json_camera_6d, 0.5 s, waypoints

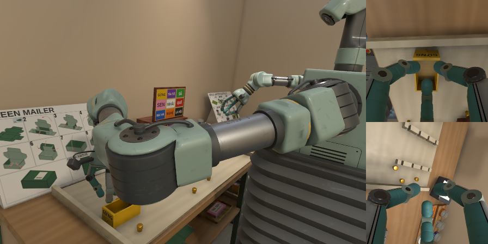R 232 -59 1229, -69 68 25, -48 -69 55, 24, tips 0 -20 146, 17 10 147, -17 10 146. L -201 193 607, -8 96 25, -99 -11 12, 24, tips 0 20 147, 17 -10 146, -17 -10 146. Base. Camera 456, 9 -97 -24
{"right": {"position": [0.232, -0.059, 1.229], "rotation": [-0.538, -0.261, -0.802, -0.478, -0.689, 0.545], "gripper": 0.024, "thumb": [0.000, -0.020, 0.146], "index": [0.017, 0.010, 0.147], "middle": [-0.017, 0.010, 0.146]}, "left": {"position": [-0.201, 0.193, 0.607], "rotation": [-0.148, 0.241, -0.959, -0.986, -0.114, 0.123], "gripper": 0.024, "thumb": [0.000, 0.020, 0.147], "index": [0.017, -0.010, 0.146], "middle": [-0.017, -0.010, 0.146]}, "base": [0.000, 0.000, 0.000]}

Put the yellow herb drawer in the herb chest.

{"right": {"position": [0.232, -0.059, 1.229], "rotation": [-0.538, -0.262, -0.801, -0.478, -0.688, 0.546], "gripper": 0.024, "thumb": [0.000, -0.020, 0.146], "index": [0.017, 0.010, 0.146], "middle": [-0.017, 0.010, 0.147]}, "left": {"position": [-0.206, 0.229, 0.613], "rotation": [-0.153, 0.227, -0.962, -0.984, -0.123, 0.128], "gripper": 0.025, "thumb": [0.000, 0.020, 0.147], "index": [0.018, -0.010, 0.146], "middle": [-0.017, -0.010, 0.146]}, "base": [0.000, 0.000, 0.000]}
